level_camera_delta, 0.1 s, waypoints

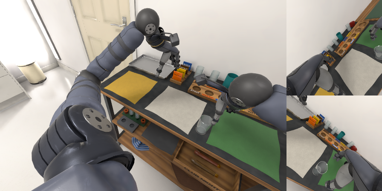R 277 374 301, 0 100 0, 59 0 81, 76, tips 15 2 125, 24 92 126, 6 93 125, -10 40 66, -21 39 59. L 106 297 481, 0 100 0, -81 0 -58, 96, tips 15 12 123, 21 -106 124, 4 -106 125, -13 -107 122, -28 -104 102. Base. Head 54 43. Camera 523, 0 68 73, 100 0 0

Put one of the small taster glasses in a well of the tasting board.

R488520517500498500501t500500500i500501500m500500500r500500500l500500500 L500500500 E499500
